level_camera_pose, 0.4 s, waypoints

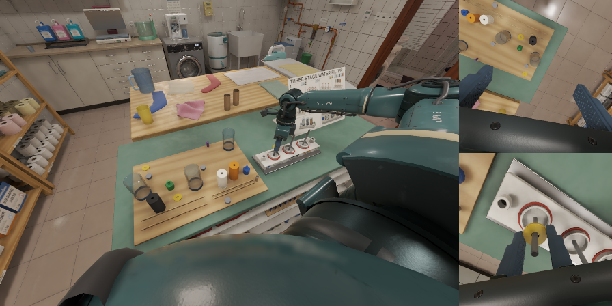R 206 459 492, -1 100 0, 35 1 94, 29. L -242 -7 222, 0 100 0, -82 0 -57, 110. Base. Head -34 46. Camera 562, 0 72 70, 100 0 0
R552615373499600500535501594029 L439498305500600500418500443110 B500500500 E500500

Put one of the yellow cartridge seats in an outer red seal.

R552624373499600500535500594026 L440498305 E501499
